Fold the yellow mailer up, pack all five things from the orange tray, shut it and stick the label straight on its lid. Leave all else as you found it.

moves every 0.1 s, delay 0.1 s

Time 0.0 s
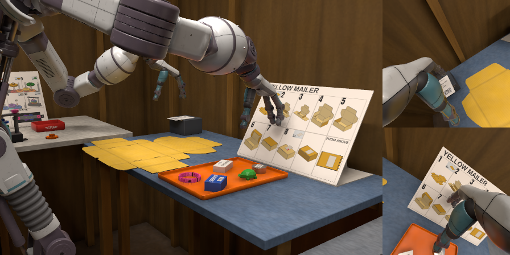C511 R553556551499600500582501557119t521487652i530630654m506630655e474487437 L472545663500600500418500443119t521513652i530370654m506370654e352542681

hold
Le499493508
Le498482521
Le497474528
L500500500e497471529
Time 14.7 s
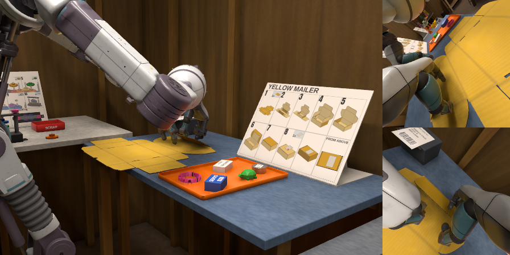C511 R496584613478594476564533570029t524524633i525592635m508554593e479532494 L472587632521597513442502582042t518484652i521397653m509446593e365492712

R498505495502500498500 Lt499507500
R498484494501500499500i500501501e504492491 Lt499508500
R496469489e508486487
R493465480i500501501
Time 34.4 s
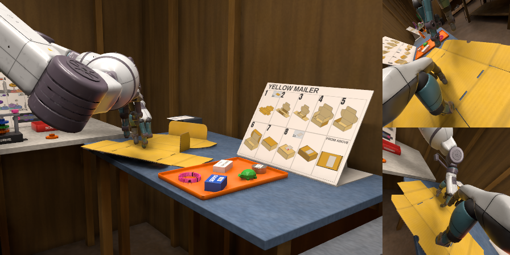C511 R443563572501599516511484598067t522499653i522618654m508554593e441517423 L445587614501600500443501582037t520485651i525410653m509446593e331491657

R491494488502484501500 Lt501504501i497488501
R491496487503484502500 Lt501505501i497487501
R491496487505484502500 L498511500t501506501i497486501
R491495486506485502500 Lt501507500i497485500
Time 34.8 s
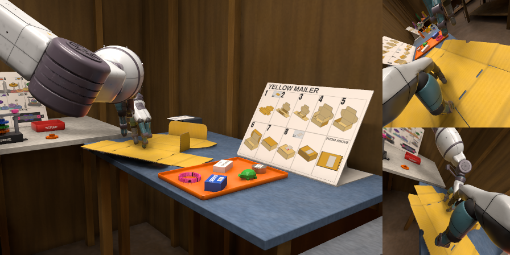C511 R439560567498598519490481598068t522498653i522618654m508554593e442511419 L445587614501600500443500582037t520484651i523406653m509446593e331491657

R491495484507485503500 Lt500508500i497486500
R491495484507485503500 Li498487500
R492495483508485504500 Lt499508500
R493495483508484504500 Lt498507500
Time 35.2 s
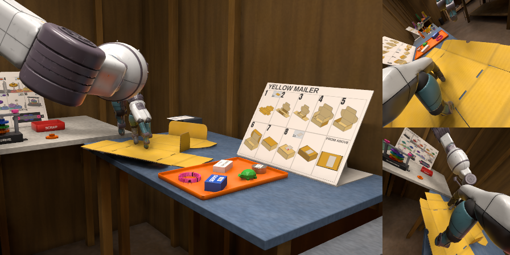C511 R434556560489595529468469589068t522498653i522618654m508554593e441505410 L445587614501600500443500582045t519486651i520396653m509446593e331491657

R494495483509484505500 Lt497505500
R494494483509484506500 Lt498504500i500495500
R496496486507488505500e494504495 Lt498503500
R498499494503494503500e498501498 Lt499502501i500497501
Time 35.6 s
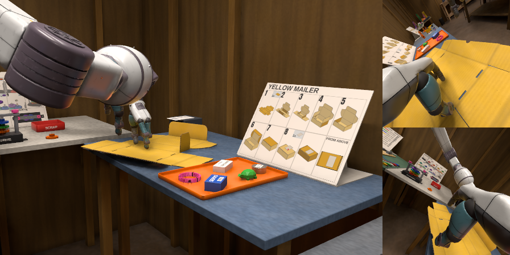C511 R431553554478590537453457577068t522498653i522618654m508554593e438506406 L445587614501600500443501582047t519487651i520393653m509446593e331491657

R500501499e500500501 Lt499501501i501497501
Re500501501 Li501498501
Lt499501500i501498500
Lt499501500i501499500
